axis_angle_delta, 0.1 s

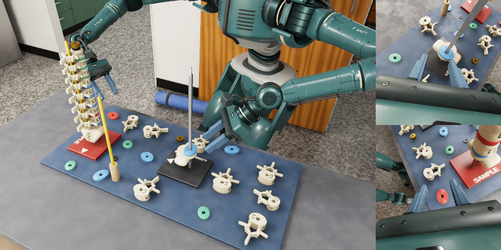R 547 -173 116, -12 71 -69, 99 16 0, 48. L 441 272 144, 60 -38 -70, -53 -85 0, 45. Base. Camera 862 756 701, -46 -64 -61, -81 59 0

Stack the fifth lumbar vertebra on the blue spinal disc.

right position: 0.0 0.0 0.0
left position: 0.7 2.1 -1.2; rotation: 0.00 0.00 -1.00 6.5
base: 0.0 0.0 0.0
